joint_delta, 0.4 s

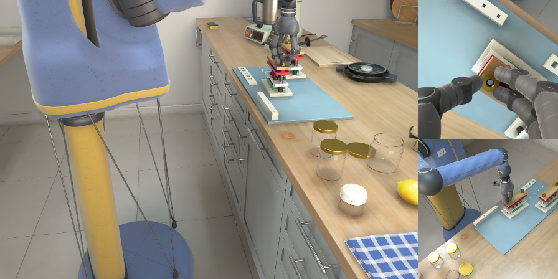R joints 112 28 -111 114 -73 13 72, 690 -82 1089, 1 0 -100, -21 98 0, 14, tips 0 -19 175, 15 17 178, -15 18 178. Torso joints 777. Base. Camera -206 -1273 1518, 37 79 -48, 91 -42 0

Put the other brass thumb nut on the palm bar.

R478505530499473491942486t500509497i500492497m500492497 B500500500
